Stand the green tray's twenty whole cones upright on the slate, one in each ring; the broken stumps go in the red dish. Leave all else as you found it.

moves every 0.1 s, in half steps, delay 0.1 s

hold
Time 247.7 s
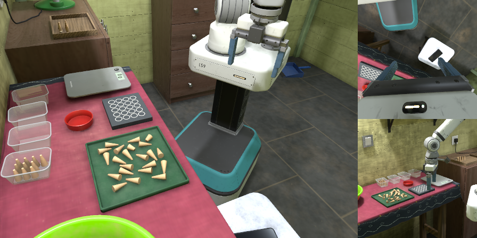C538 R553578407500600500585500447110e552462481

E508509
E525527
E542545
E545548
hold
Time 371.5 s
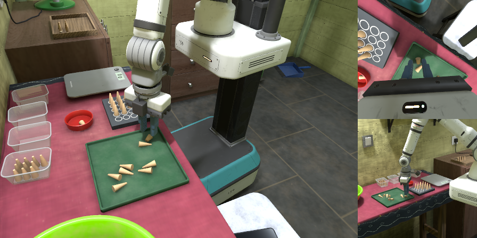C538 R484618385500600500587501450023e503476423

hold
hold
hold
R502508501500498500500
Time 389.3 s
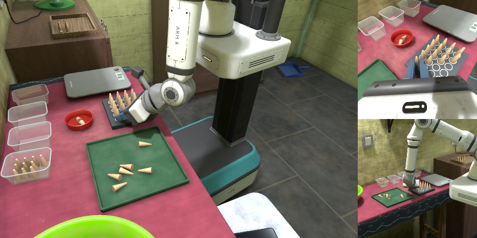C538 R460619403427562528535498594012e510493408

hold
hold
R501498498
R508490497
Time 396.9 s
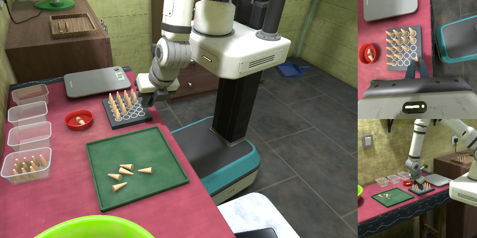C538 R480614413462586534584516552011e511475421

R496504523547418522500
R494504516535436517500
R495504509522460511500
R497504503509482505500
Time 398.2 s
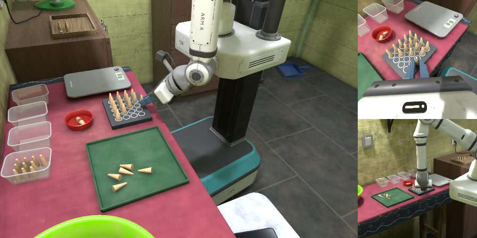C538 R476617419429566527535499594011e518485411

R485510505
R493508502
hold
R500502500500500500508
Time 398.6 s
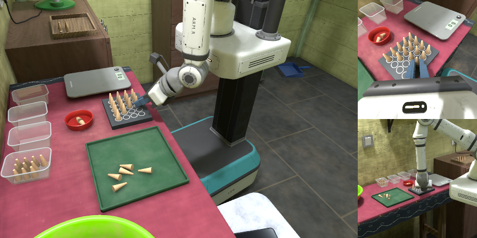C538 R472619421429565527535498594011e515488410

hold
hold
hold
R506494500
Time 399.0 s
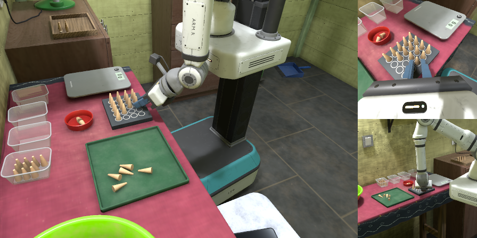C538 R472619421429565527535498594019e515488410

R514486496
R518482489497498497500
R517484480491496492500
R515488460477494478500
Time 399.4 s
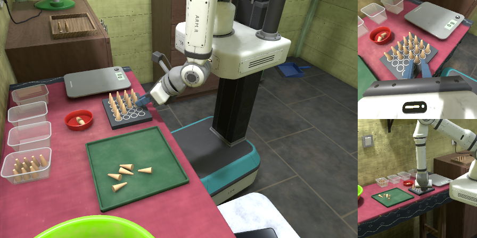C538 R474617420429566527534499594019e517486411

R519488435458494457500
R520490412445498438500
R520492402439504424500
R520494396441514418500
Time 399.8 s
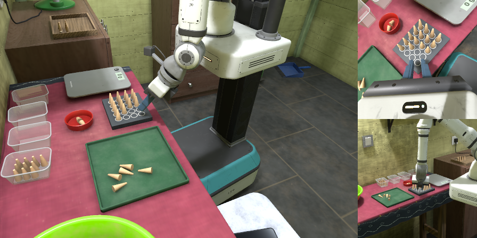C538 R478615408449586506533513594019e513473422

R520496396446524415500
R517496391454520416500
R515498390460504414500
R515498390469482416500
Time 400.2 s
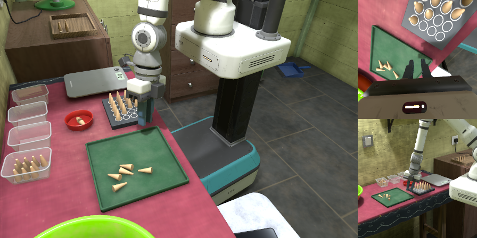C538 R482614387500596474554522581019e499470431

R515500392477460422500
R515502400486444433500
R513506414493434447500
R510510430500436460500
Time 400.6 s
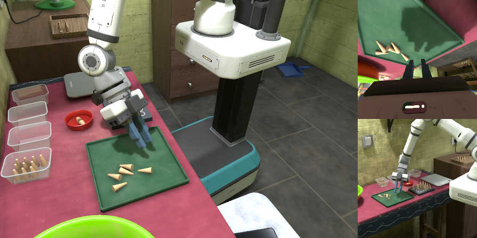C538 R485614366555577467543508590019e483489424

R509512450504448474500
R505512470505464485500
R503506487
hold
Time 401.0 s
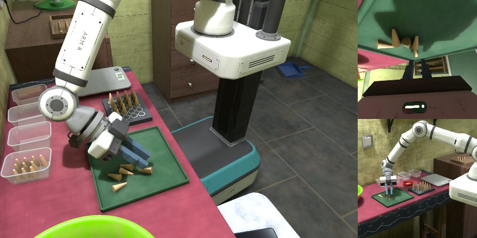C538 R487616355577564494508500600019e480513414

R502500501500500500500
hold
hold
R501506498
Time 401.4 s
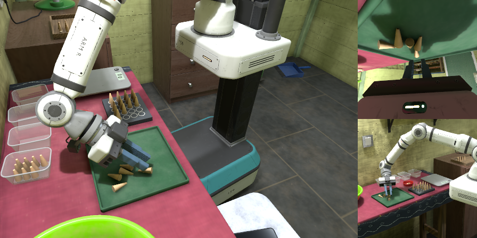C538 R487616355577563496505500600019e480515413

R503516500500502500500
R503524500
R500522500
R500516500
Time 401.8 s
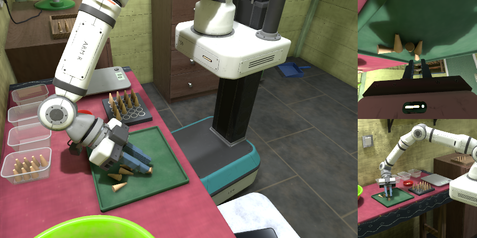C538 R487619355577563495506500600019e480517412

R500512500
R500508500
R500504500500500500491
hold
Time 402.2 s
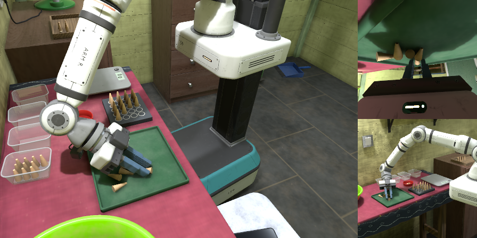C538 R487622355577563495506500600019e479519412

hold
hold
R500500500500502503497
hold
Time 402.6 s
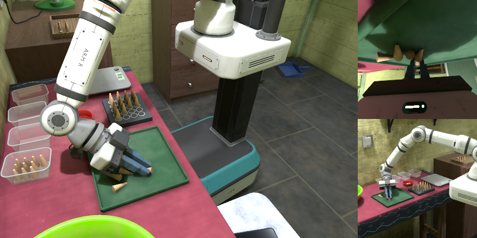C538 R487622355577563495506500600012e479519412

R500498500500500500500
R500490500
R500478500
R499472504497508503500
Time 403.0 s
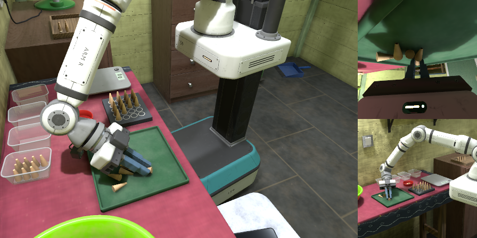C538 R487622355577564495507500600012e479518412

R499472510495520506500
R497474529491540516500
R495474549492556528500
R491476569498564540500
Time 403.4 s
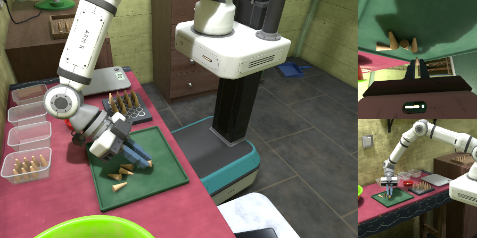C538 R487616357572567482520504598012e480506416

R489482580506564555500
R488490592514554567500
R488494597523534578500
R488496597531512581500
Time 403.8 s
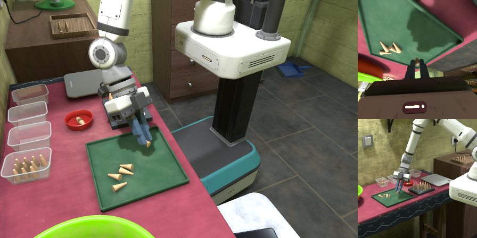C538 R484613372532586460556517581012e489478429

R486500596539490581500
R486504596545478580500
R483506591552478578500
R483510585556488576500
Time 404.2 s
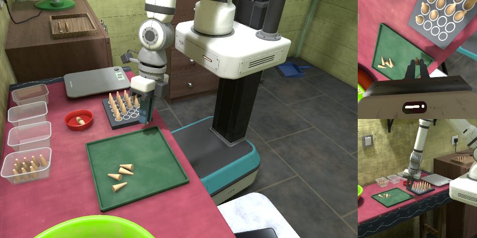C538 R481612391480596481542525587012e506468430

R481514581563500572500
R483516567557508562500
R486516541543510545500
R490514521526508528500
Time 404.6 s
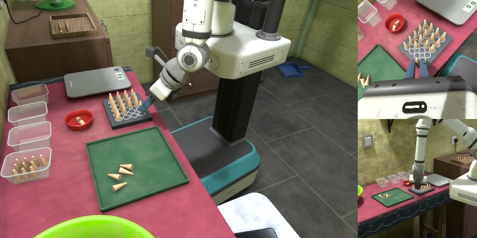C538 R477614407438577515532507595012e518477417

R494508508512504513500
R499504502
hold
hold
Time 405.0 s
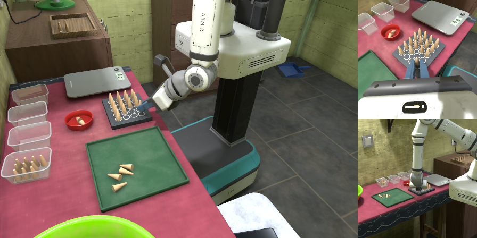C538 R476616410429566527535500594012e520485410

hold
hold
R483504504
R469508508500498503500
R464512511
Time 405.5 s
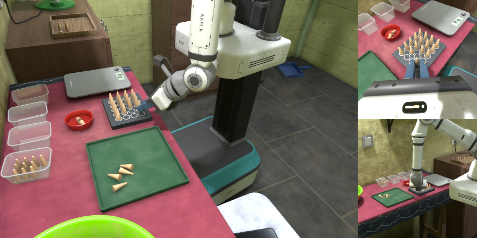C538 R474616411429566526535500594012e520485410

R471512509
R481510507
R489508504
R496506502
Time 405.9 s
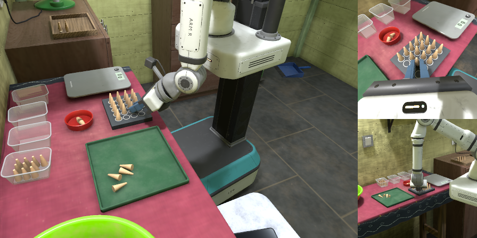C538 R469618413428565526534500594012e514488410

R499504502500500500506
hold
hold
hold
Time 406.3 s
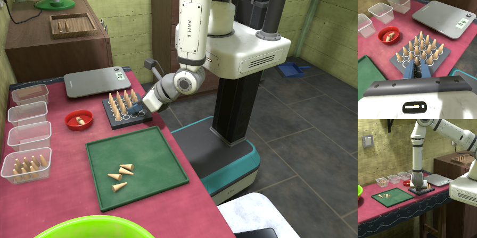C538 R469619413428565526534500594018e514489409

R503498500
R508490497
R516484493
R516482490496504502500
R511488483490510502496
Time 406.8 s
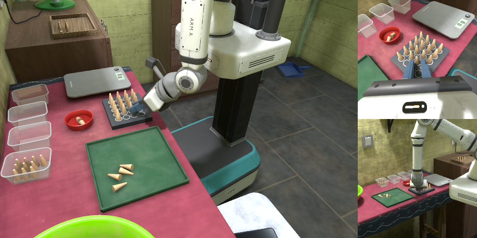C538 R470618412428565526534500594018e515487410

R510490467473526504500
R512492449455546506500
R512494439443564509500
R510496435438574508500
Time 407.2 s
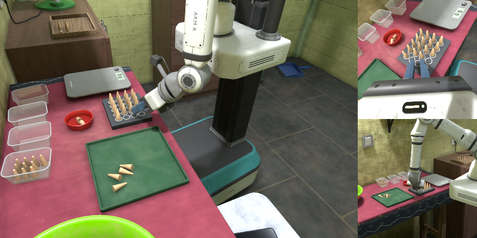C538 R473615406431567527549517585014e518485411

R508498436438580505500
R508498436439582503500
R508500436441582502500
R509500434442584503500
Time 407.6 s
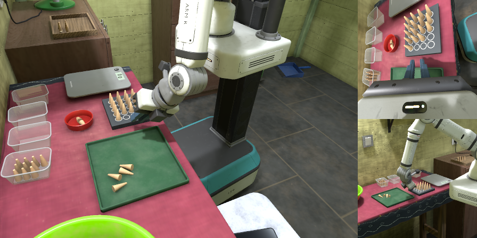C538 R475615393444577530582546534014e516484412

R506500434446586501500
R506500434449586498500
R506502434452586498500
R505502436454588495500
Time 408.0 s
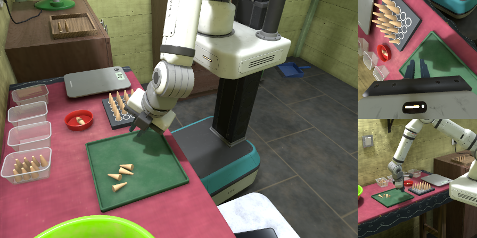C538 R476615380461588527581547465014e513485412

R506504434457588495500
R506504434460590492500
R508506436464590490500
R505506436465590489500
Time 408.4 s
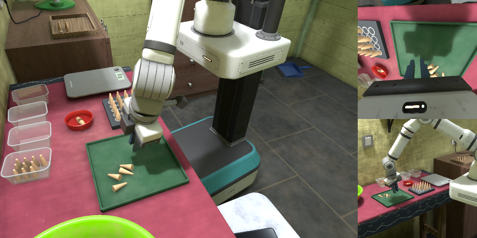C538 R477616367478596518543526413014e509487412

R504508440469590487500
R503510447473586485500
R504510461480568486500
R503510479488544490500
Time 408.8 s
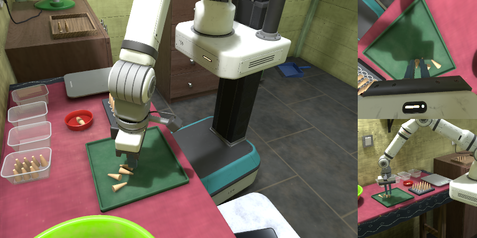C538 R478617354495600505484504401014e504491411

R502506491494520495500
R500502497498506499500
hold
hold
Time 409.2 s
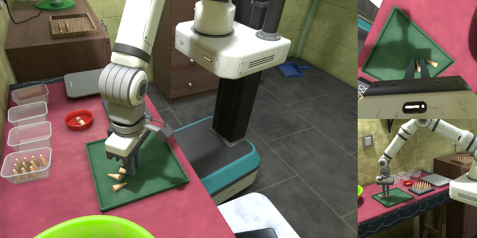C538 R478618351500600500464500407014e502492411

hold
R503508500
R504518501
R504524501
R502522501
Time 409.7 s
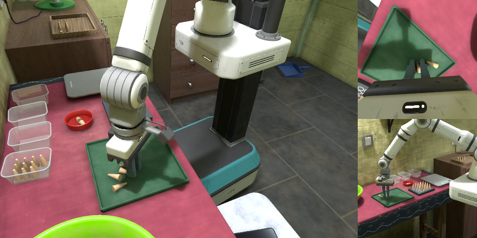C538 R479621351500600500464500407014e502493410

R500516500
R500510500
R500504500
R500502500498500499493
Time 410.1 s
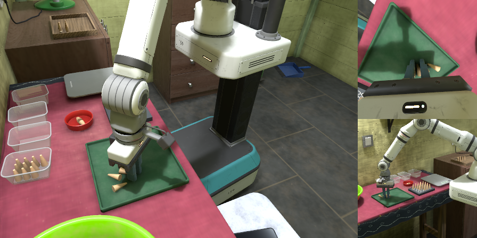C538 R479624351500600501464501407014e502496409

hold
hold
R500500500500500500497
hold
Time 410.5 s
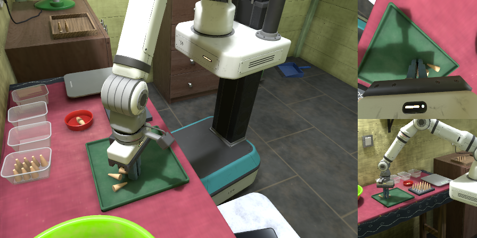C538 R479624351500600500464500407005e502496409

hold
R500498500500500500508
R500486500
R503474500
